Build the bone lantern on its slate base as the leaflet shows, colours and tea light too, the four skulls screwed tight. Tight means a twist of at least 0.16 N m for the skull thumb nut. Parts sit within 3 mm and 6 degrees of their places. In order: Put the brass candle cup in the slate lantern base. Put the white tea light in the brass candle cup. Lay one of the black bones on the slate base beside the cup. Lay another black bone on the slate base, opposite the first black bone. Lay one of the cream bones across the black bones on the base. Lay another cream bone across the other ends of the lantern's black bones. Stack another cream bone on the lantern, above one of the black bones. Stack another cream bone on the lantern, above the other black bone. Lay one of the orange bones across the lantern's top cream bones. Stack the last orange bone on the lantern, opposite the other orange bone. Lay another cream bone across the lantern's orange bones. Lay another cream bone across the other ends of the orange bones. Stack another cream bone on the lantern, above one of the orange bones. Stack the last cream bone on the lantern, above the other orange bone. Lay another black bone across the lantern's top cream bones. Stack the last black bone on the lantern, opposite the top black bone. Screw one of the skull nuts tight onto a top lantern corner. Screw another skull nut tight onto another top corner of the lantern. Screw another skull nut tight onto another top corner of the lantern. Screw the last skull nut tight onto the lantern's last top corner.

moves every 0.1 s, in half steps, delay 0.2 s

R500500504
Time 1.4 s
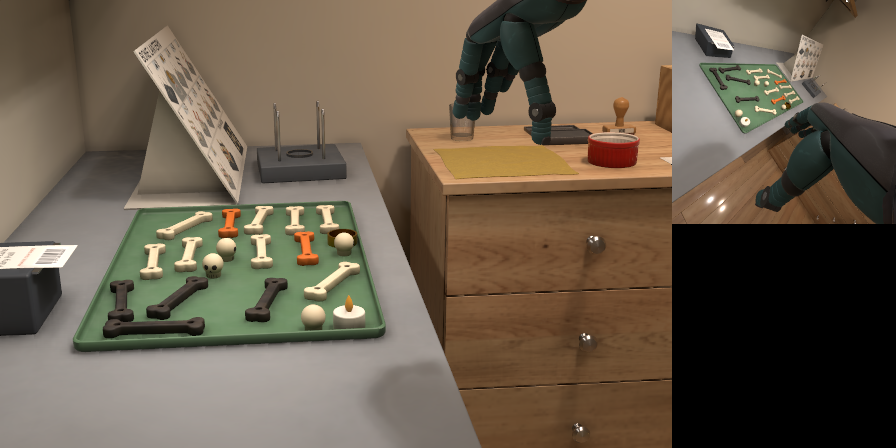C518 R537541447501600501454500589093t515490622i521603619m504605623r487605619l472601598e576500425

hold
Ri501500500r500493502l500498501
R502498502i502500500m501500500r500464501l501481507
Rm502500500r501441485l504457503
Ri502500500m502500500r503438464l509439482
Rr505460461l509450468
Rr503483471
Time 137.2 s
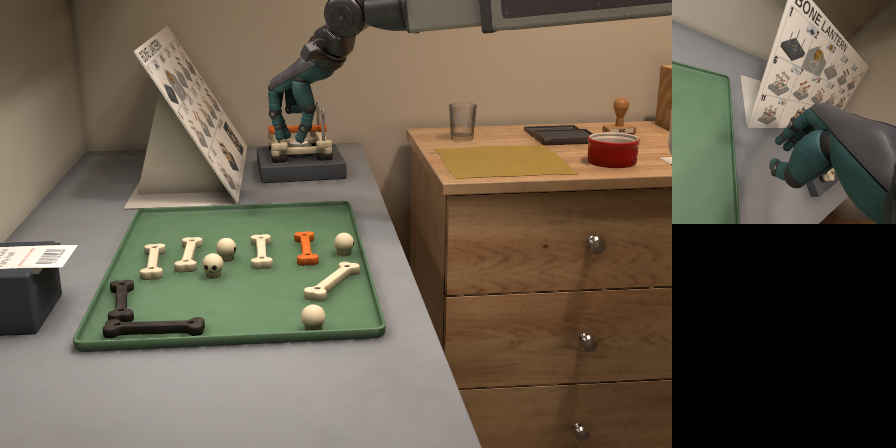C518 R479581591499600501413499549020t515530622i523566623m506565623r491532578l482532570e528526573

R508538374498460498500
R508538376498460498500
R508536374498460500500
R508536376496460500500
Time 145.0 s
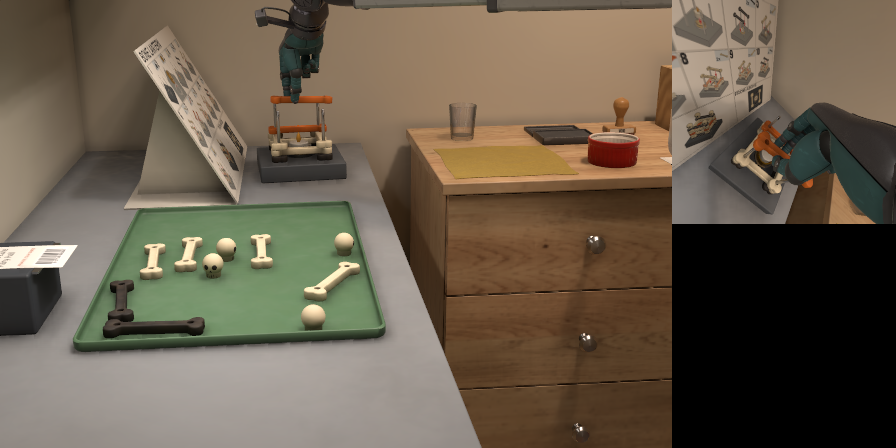C518 R477570646499600500475499597009t514535622i523560622m507559624r492529564l483531556e509518607

R496514500500516500500
R496514500
R498512500
R500512500t501509497m499492497
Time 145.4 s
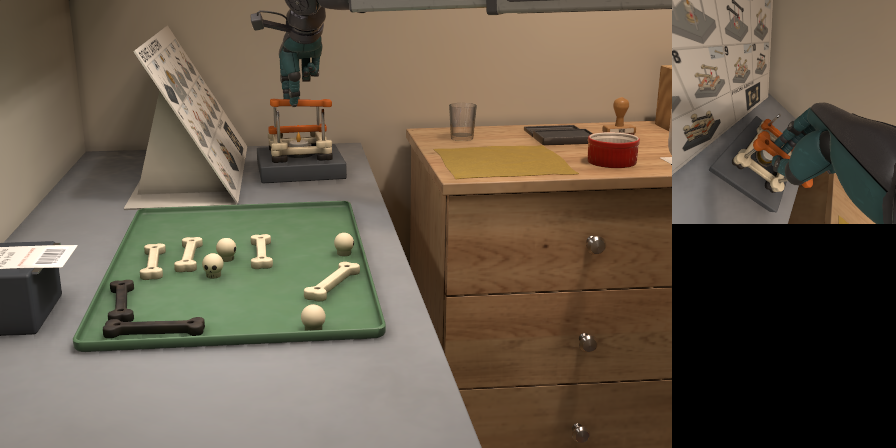C518 R476572646499600500482499598009t514535622i523560622m507559624r492529564l483531556e507520607

R500510500
R498510500
R498508500
hold
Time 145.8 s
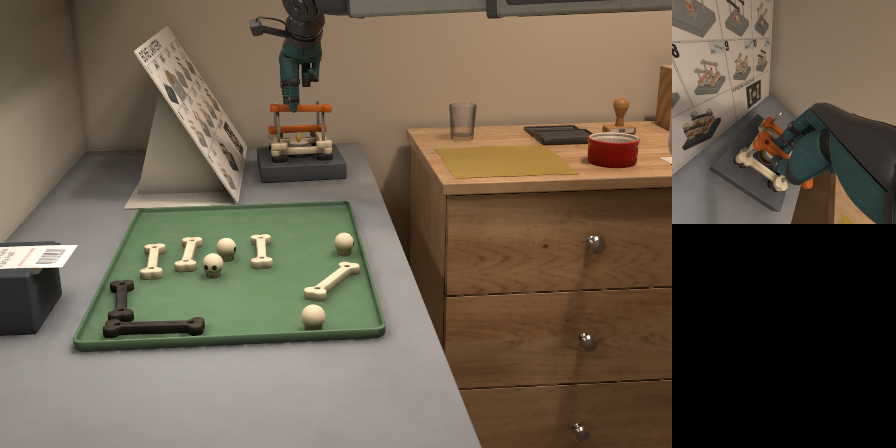C518 R476574646499600500482499598009t515535622i523560622m506559624r492529564l483531556e507522606

R500502502
R500500502498502500500
hold
R500500500500500500500
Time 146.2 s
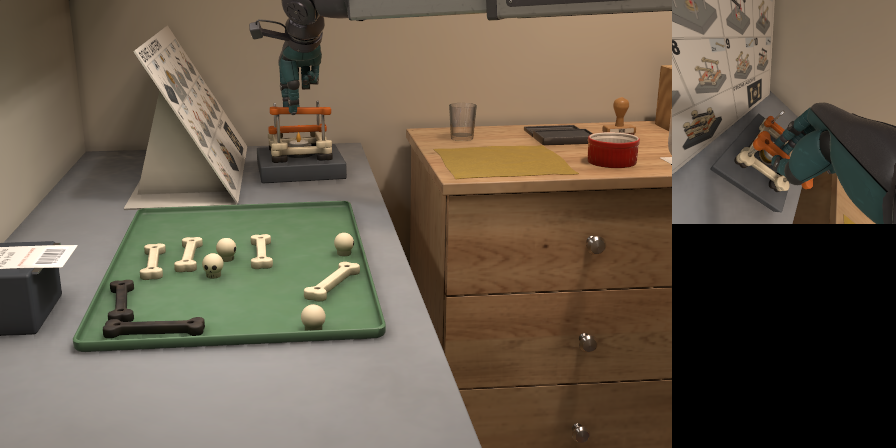C518 R476575646499600500482500598009t515535622i523560622m506559624r492529564l483531556e507522607

R500502500
R500516500
R500532500
R500544502
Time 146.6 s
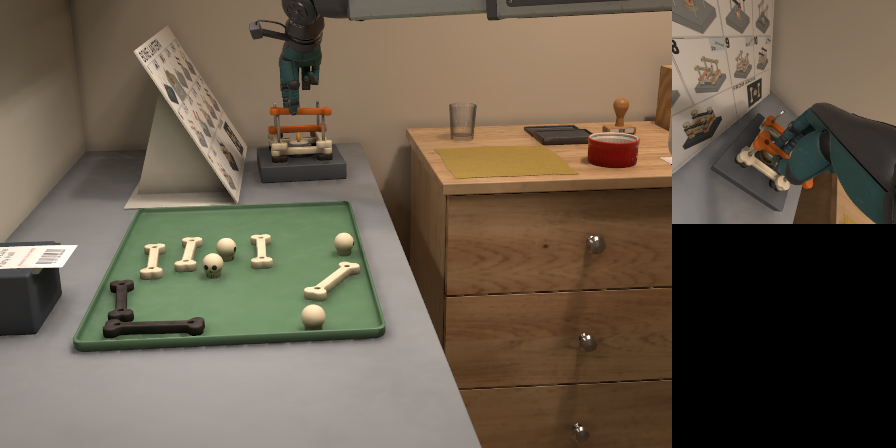C518 R476576646499600500482500598009t515535622i523560622m506559624r492529564l483531556e507523607

R500552502t500507498i500498500m500495498r500500499
R498546500t500502499i500499500m500498499
R500536500t500499500i500501500m500501500r499500500l499500500
R500520500i500501500r499500500l500500499
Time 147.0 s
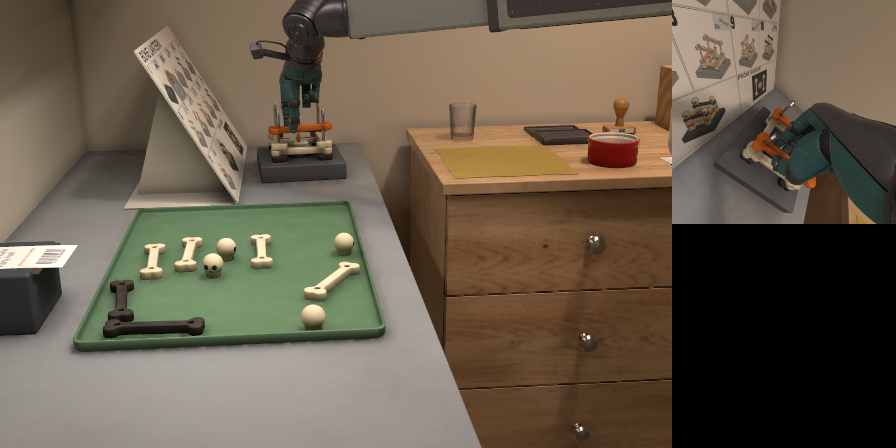C518 R476586646499600500482500598009t515535622i523560622m506559624r492529564l483531556e506531607

Ri500503501m500501500r500500499l501500500
Rt500499500i500502500m500501500r501500500l501500500
Rt500497500i500503500m500503500
Rt500495500i500503500m500504500
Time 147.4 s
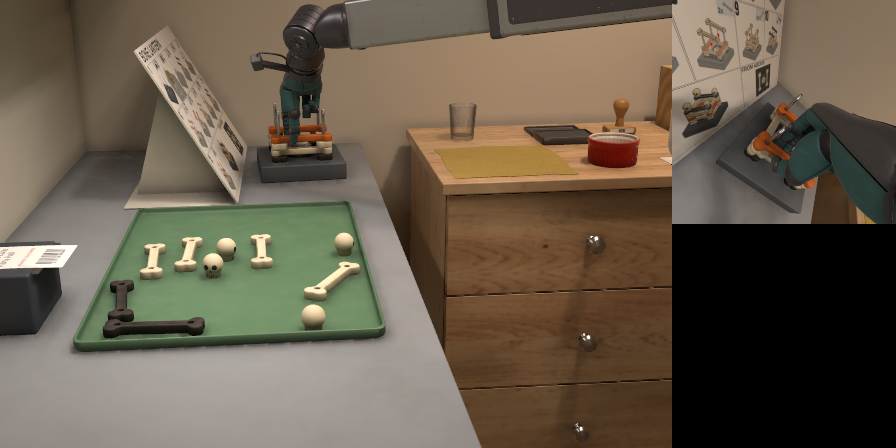C518 R476588646499600500482500598013t515533622i523563623m506561624r492529564l483531556e506534607

Rt500496500m500504500r499500503l500500502
Rt500498500i500502500m500504499l500500508
R500496502r499501509l500500506
R500472502l500501509
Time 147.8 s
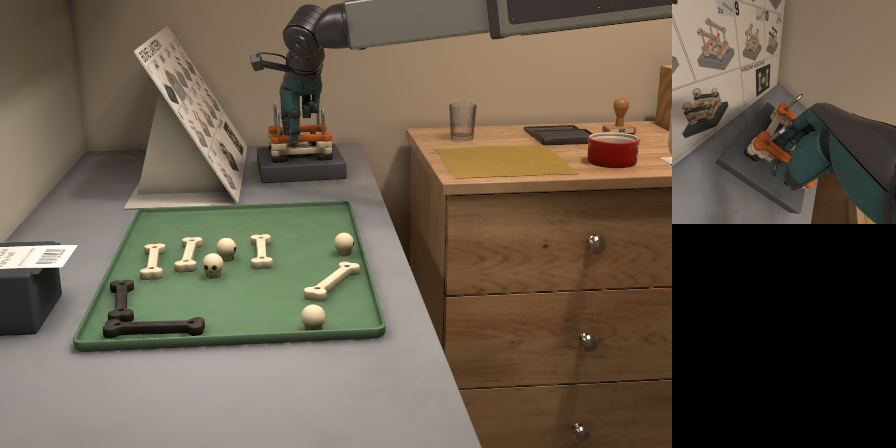C518 R476588646499600500482500598021t515529622i523565623m506565624r492529566l483531558e506534607

R500446500r500501504l500501504
R500424496500498500500r500501503
R496422488500496500500m500499500r500501505l500501506
R489440466500488500500r500501503l500500505
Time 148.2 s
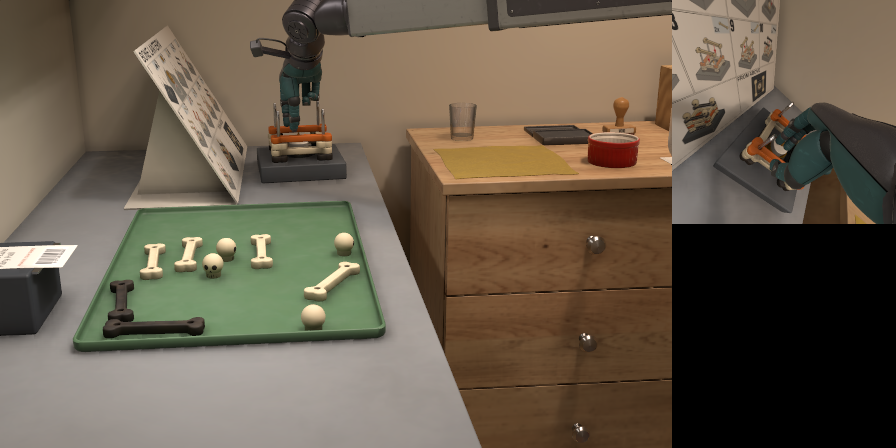C518 R476578646499600500481500598022t515529622i523566623m506566623r492530574l482531565e507525606

R481466440500478500500r499501503l500501505
R472492410500468500500
R466508391500460500500
R464520379500456500500
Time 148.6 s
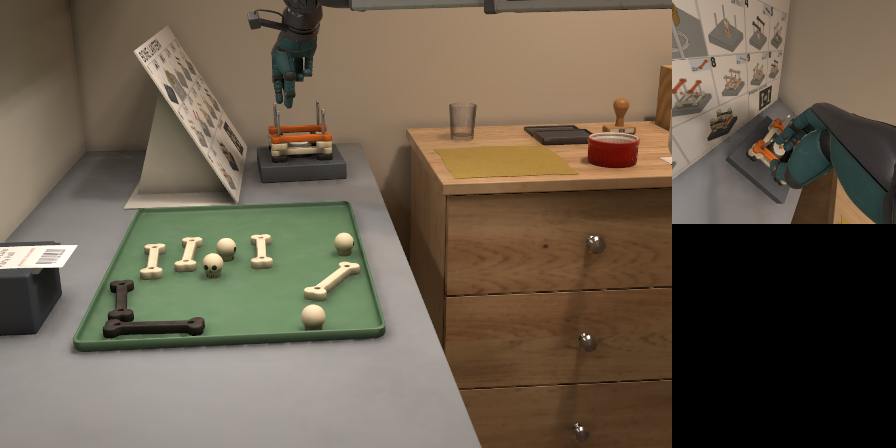C518 R471570631499600500463499593021t515529622i523566623m506566623r491531578l482532570e507518597

R464526377498454500500
R462530377498454500500
R462532375498454500500
R462530377498456500500
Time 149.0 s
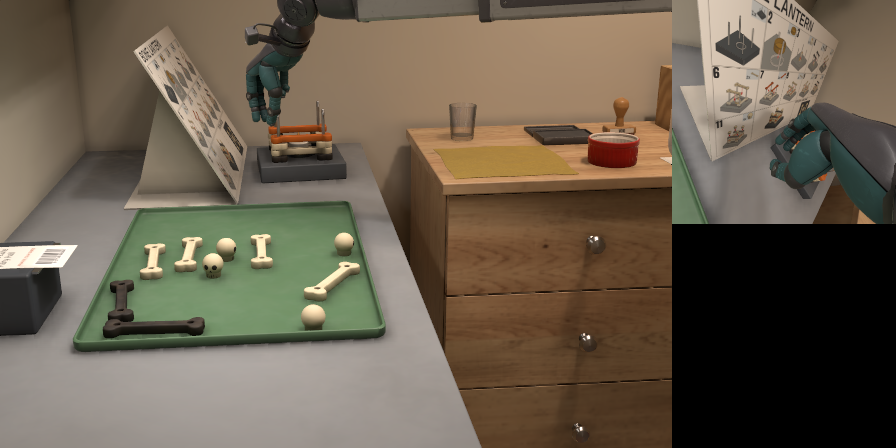C518 R464576604500600500435499576021t515529622i523566623m506566623r491532579l482532570e508522579

R462530375498454500500
R462532375498454500500
R462532377498454502500
R462532375498454502500
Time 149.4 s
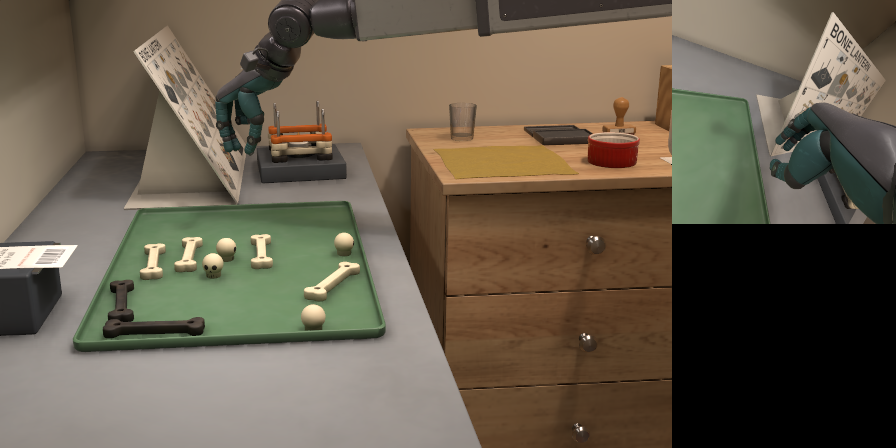C518 R457581581500600501416500554021t515529622i523566623m506566623r491532579l482532570e506527563

R462530377498454500500
R462530377498454500500
R462530377498454500500
R464532387498458500500
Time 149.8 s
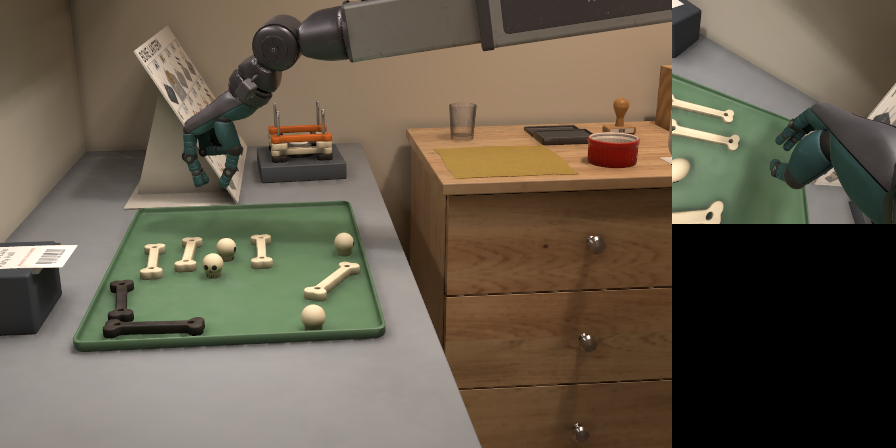C518 R448588551500600501402500519021t515529622i523566623m506566623r491532579l482532570e501532548

R468534403498464500500
R477532424498472500500
R485528450498480502500
R492518478
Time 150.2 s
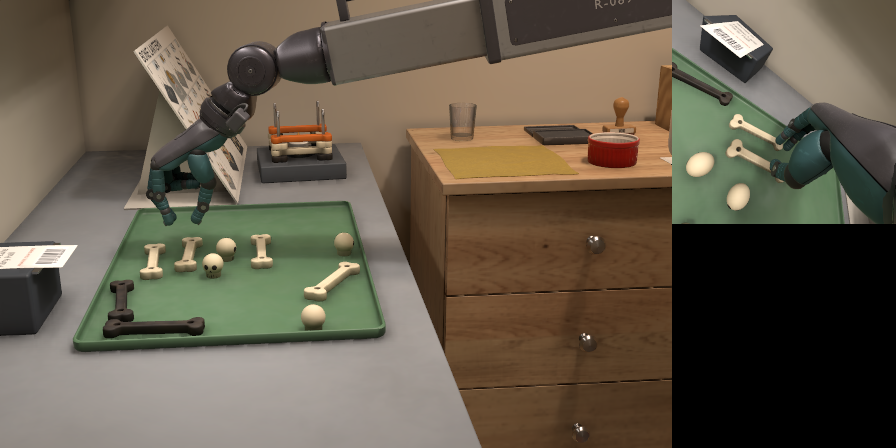C518 R443594533501600501400501497021t515529622i523566623m506566623r491532579l482532570e494538536

R496506494
hold
hold
hold
hold
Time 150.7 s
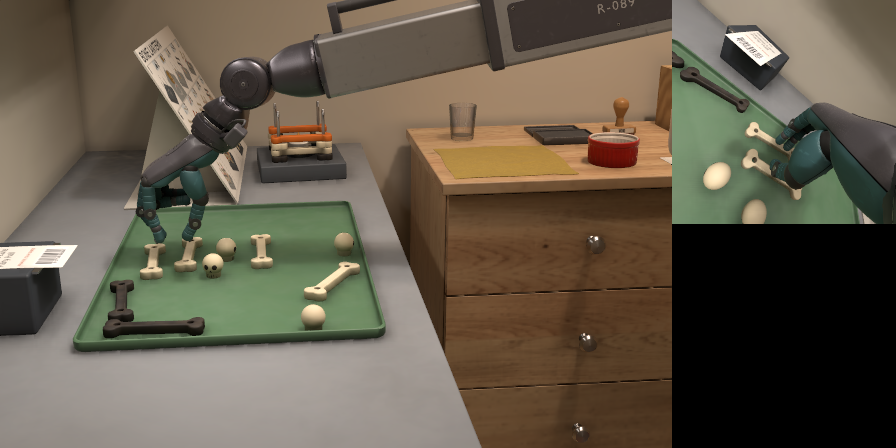C518 R442596530500600500400500493021t515529622i523566623m506566623r491532579l482532570e494540535

hold
R502500504
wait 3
R514504508500498498500
R526510512498496498500
R522520510
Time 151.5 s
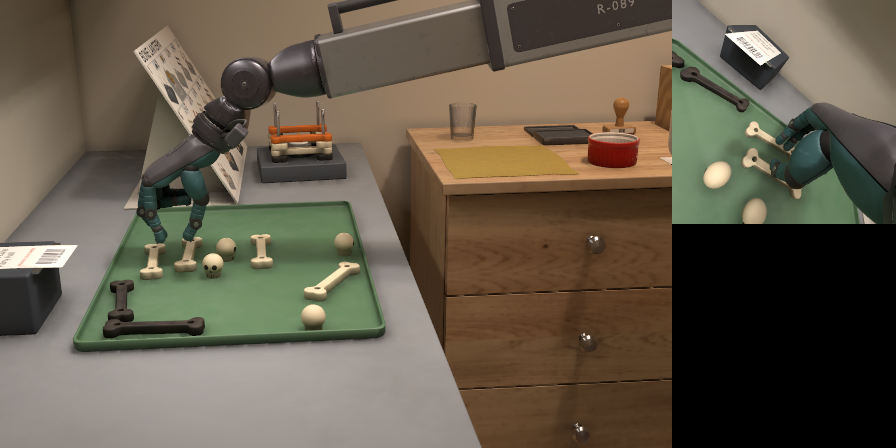C518 R443597530500600500400500493021t515529622i523566623m506566623r491532579l482532570e495540535

R508528506
R500530504500500500500
R498526502
R500516502
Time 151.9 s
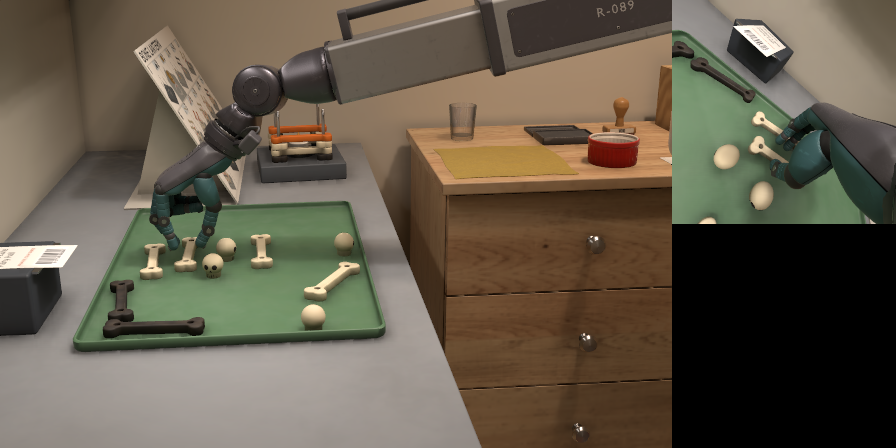C518 R446601531500600499400500491021t515529622i523566623m506565623r491532579l482532570e497545537

hold
hold
Rt500502500m500498500
R500500502t500505500i501497500m500495500
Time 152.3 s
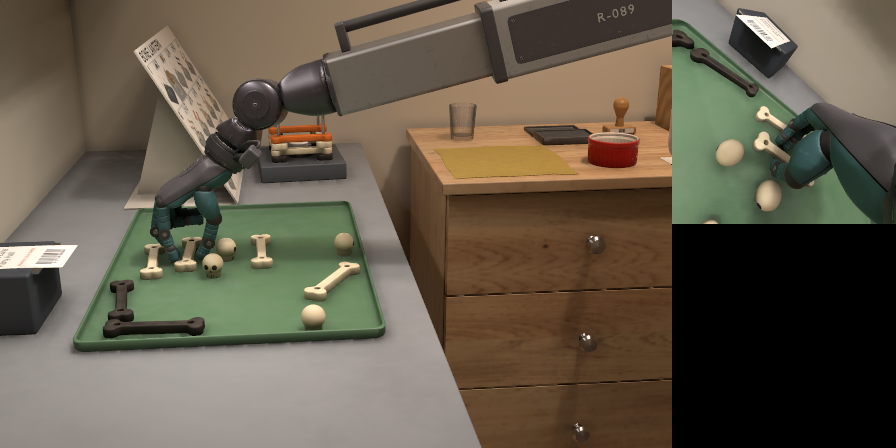C518 R446604531500600499400500491021t515529622i523566623m506565623r491532579l482532570e497547537

Rt500505500m500495500
Rt500505500i500497500m500495500
Rt500504500i500496500m500495500
Rt500504500m500499500
Rt500499500i500497500
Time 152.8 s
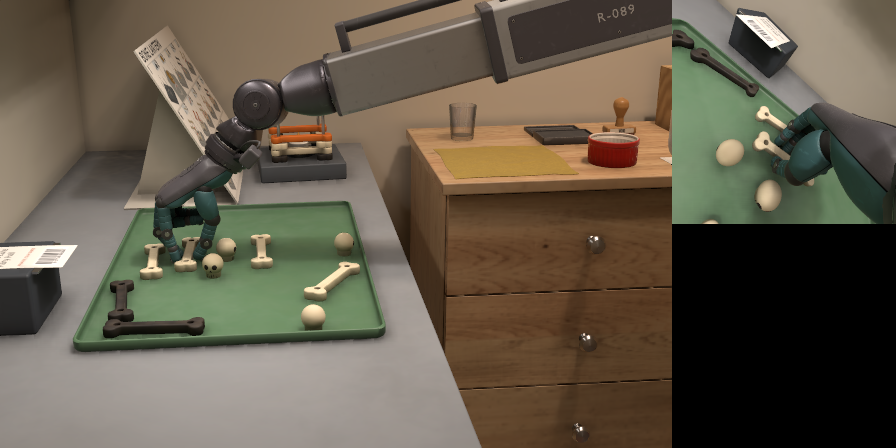C518 R446604531500600500400500491012t515534622i524562623m506560623r491532579l482532570e497547537

Ri500496499
Rt500503499i500499500m500497499
Rt501510497i499498499m500495498r500499498l501500499
Rt502514495i499497499m500493497r501499496l501499496
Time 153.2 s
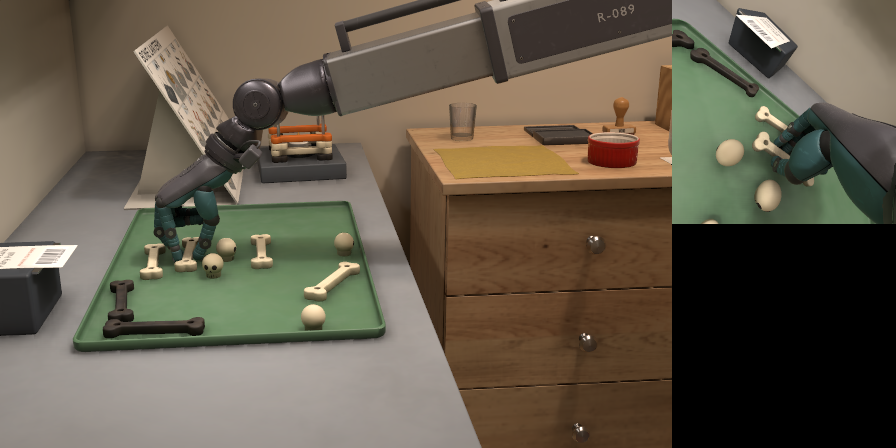C518 R446604531500600500400500491011t515533622i524559622m506560623r491532579l482532570e497547537

Ri499496499l502499496
Rt501511496i499495499r500499496l502499496
Rr500499496l502500496
Rr500499496l501499496
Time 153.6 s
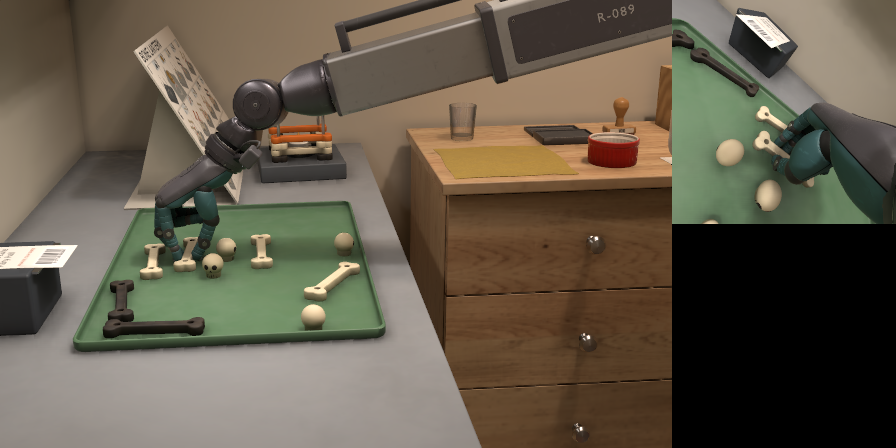C518 R446604531500600500400500491009t516536622i524560622m507559623r492531575l483531566e497547537

hold
Rr500499496l501499496
R500496502
R500474502r500499496
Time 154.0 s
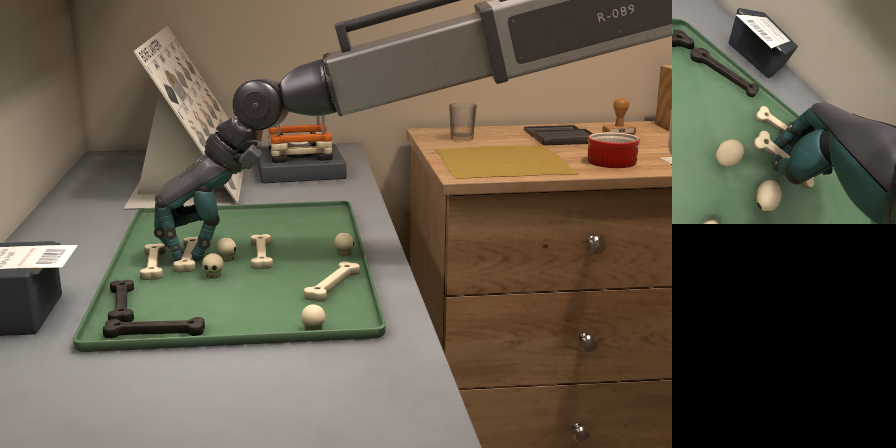C518 R446604531500600499400500491009t516536622i523560622m507559623r492529571l484530561e497547537

R500450506r500499496l500500498
R504434516
R507430532t500510497r500500496l500501499
R511444560500498500500
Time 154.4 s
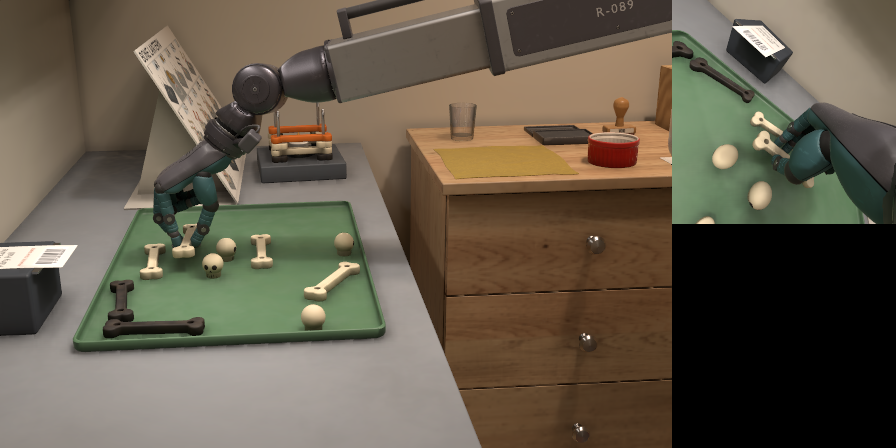C518 R446595533500600500400500491009t516536622i523560622m507559623r492528568l484530558e497539538

R516460588
R520466610500496500500t500511496r500500497l500501500
R522468620
R524468624500496500500
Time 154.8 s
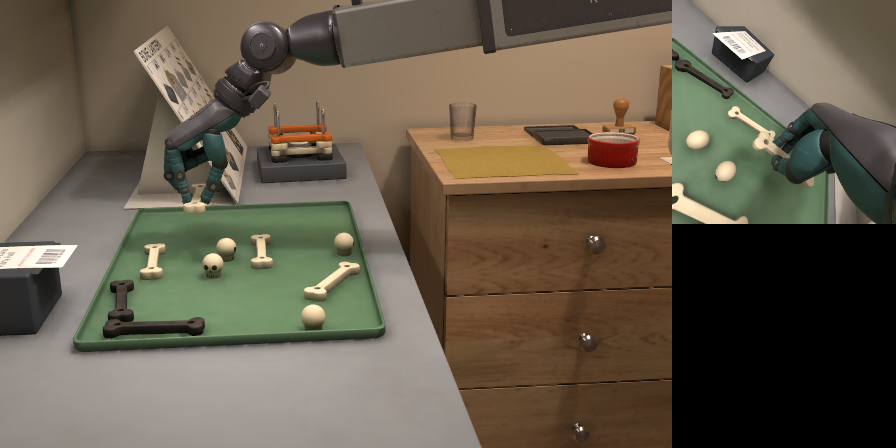C518 R450585552500600499401500489009t515536622i523560622m507559623r492528565l483531557e501531552

R524468624
R522468624500498500500
R522468624502496500500
R524468624
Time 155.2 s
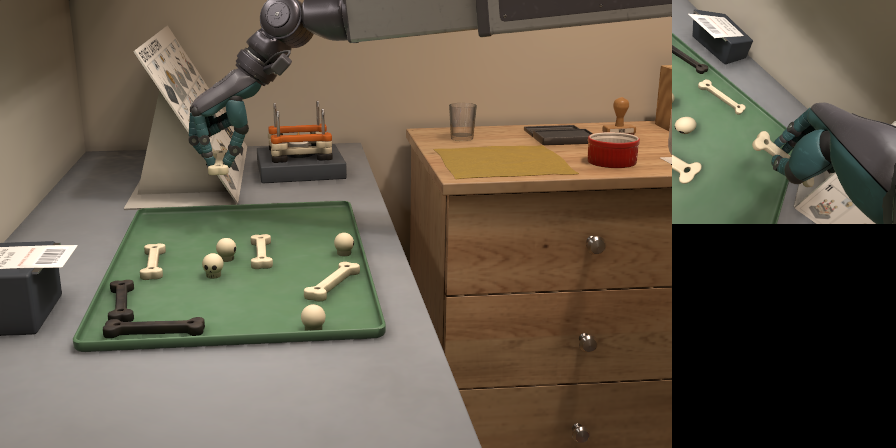C518 R455578578500600499401500487009t515536622i523560622m507559623r492528565l483531557e505525574

R524470624500498498500
R522468622500498498500
R522468622502496500500
R524476626502496500500
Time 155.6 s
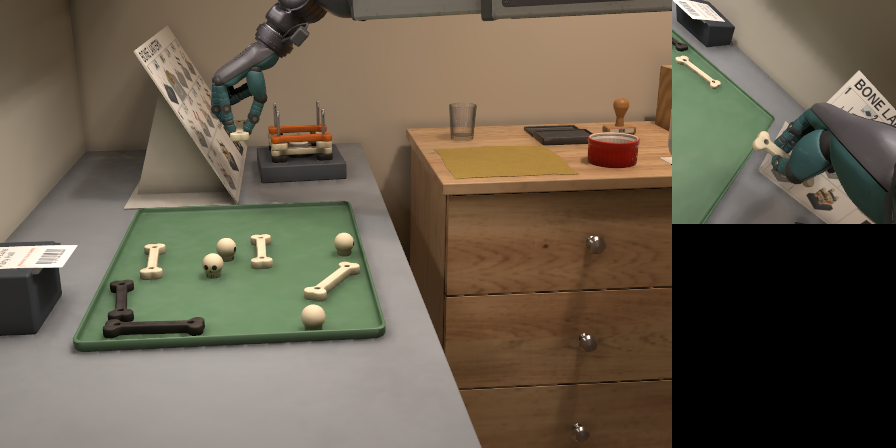C518 R460571604500600499401500485009t515536622i523560622m507559623r492528565l483531557e508519597

R524482626
R524490626500498500500
R524498624500496500500
R522504616
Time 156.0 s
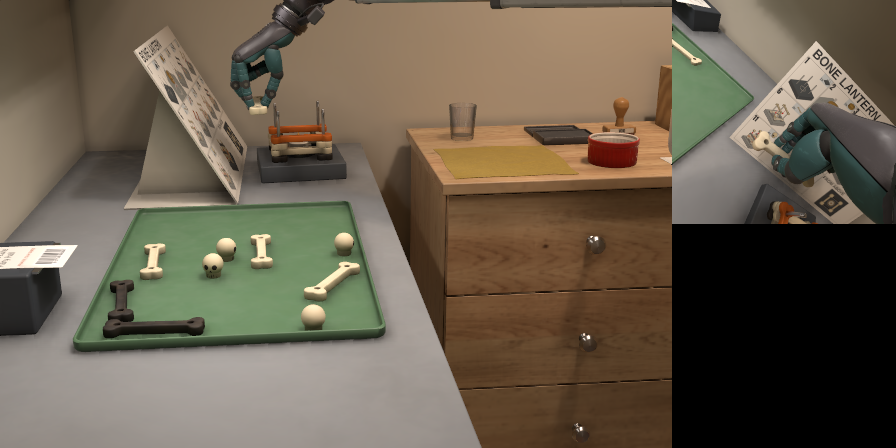C518 R464568627500600499402500483009t515536622i523560622m507559623r492528565l483531557e511516621

R518508602502498498500
R513510578
R509508554
R506504528
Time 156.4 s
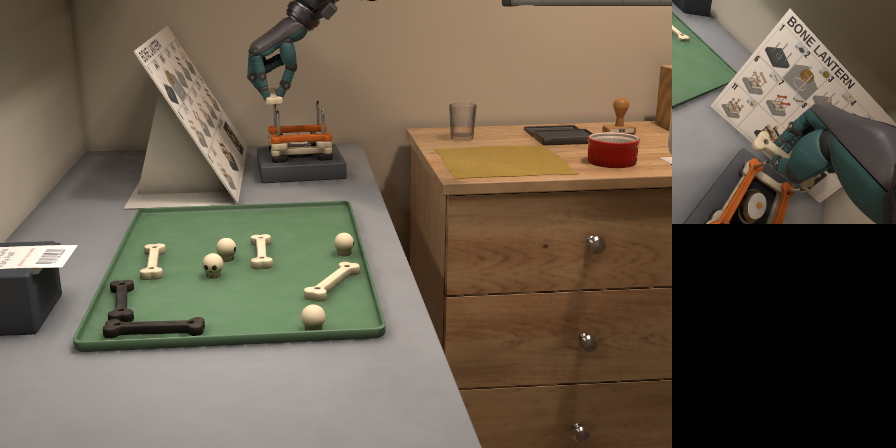C518 R468570650501600500402501481009t515536622i523560622m507559623r492528565l483531557e513517641

hold
hold
R498500498
hold
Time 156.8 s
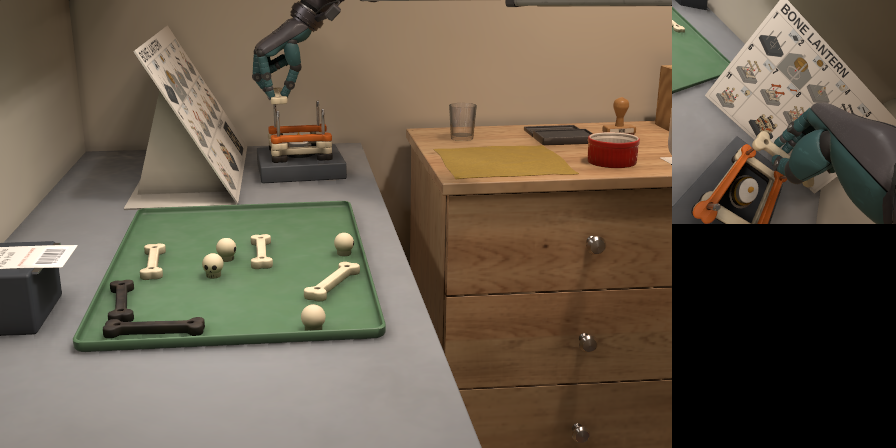C518 R469570652501600500402501481009t515536622i523560622m507559623r492528565l483531557e513517644

R500500500500498500500
R498504498500500500500
R496514496500502500500
R496518496500504500500
R498516500
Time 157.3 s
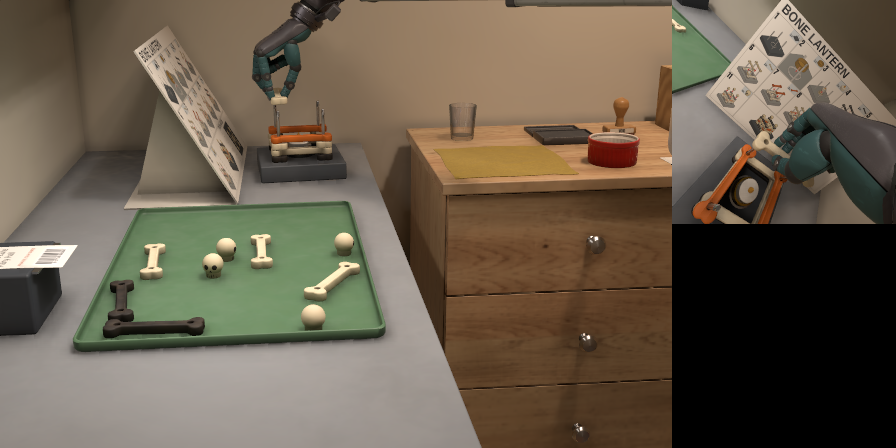C518 R469571652501600500402501481009t515536622i523560622m507559623r492528565l483531557e513519643

R498512500
R500512500
R500510500
hold
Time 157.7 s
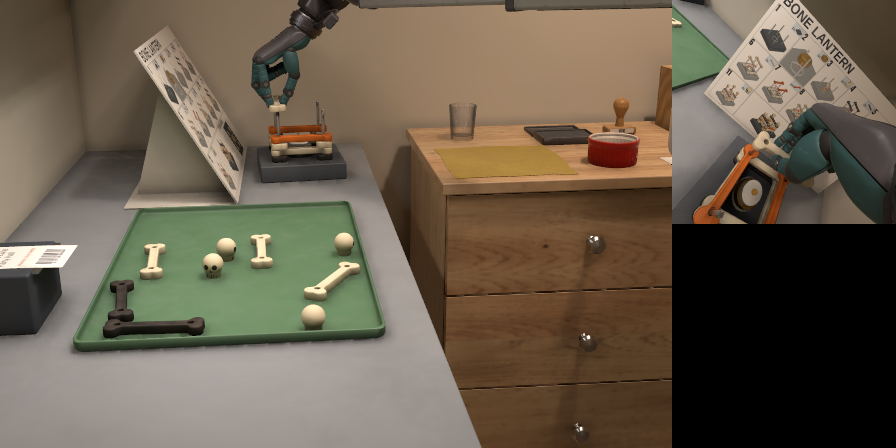C518 R468574651501600500402501482009t515536622i523560622m507559623r492528565l483531557e513521643

hold
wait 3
R498500498
Rt500510496i500496499m499492497
hold
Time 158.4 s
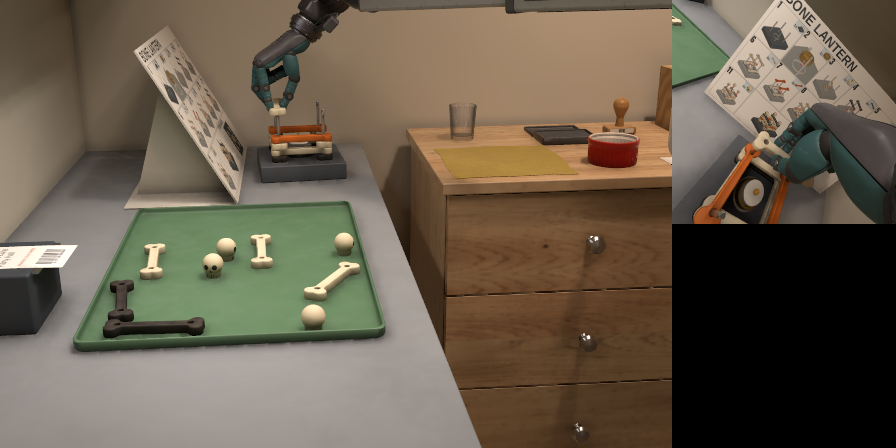C518 R468575651501600500402501482009t515536622i523560622m507559623r492528565l483531557e513522643

hold
R500522500
R500544500t500508498i500497500m500495498
R500550500t500503499i500499500m500498499r500500499
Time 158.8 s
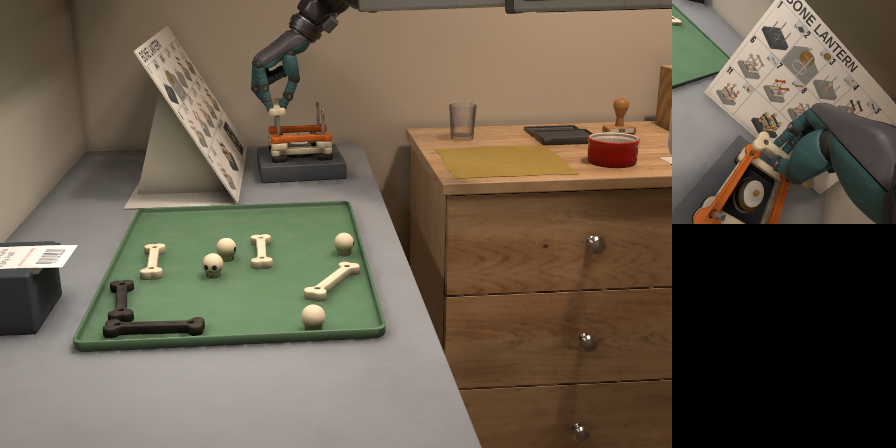C518 R468578651501600500402501482009t514535622i524560622m506559623r492528565l483531557e513523643

R500544500t501500500i500501500m500501500r500500501l500500501
R500528500t500499500r499500500l500499500
Ri500502500m500501500r500500499l500500499
Rt500499500m500501500r500500499l500500499
